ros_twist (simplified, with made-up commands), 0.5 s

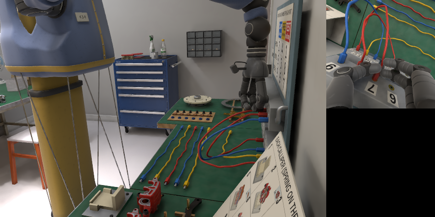R 945 -175 221, 2 -12 -99, -50 86 -11, 0, tips 0 -10 157, 15 15 160, -15 10 161. Base. Camera 1048 -1068 499, -42 86 -29, 90 43 -5

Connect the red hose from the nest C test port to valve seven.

twist: {linear: {x: -0.015, y: -0.003, z: 0.000}, angular: {x: 0.00, y: 0.00, z: 0.00}}
gripper: {position: 0.000}
thumb: {thumb_x: 0.000, thumb_y: 0.000, thumb_z: 0.000}
index: {index_x: 0.000, index_y: 0.000, index_z: 0.000}
middle: {middle_x: 0.000, middle_y: 0.000, middle_z: 0.000}
cmd_vel: {linear: {x: 0.000, y: 0.000}, angular: {z: 0.000}}
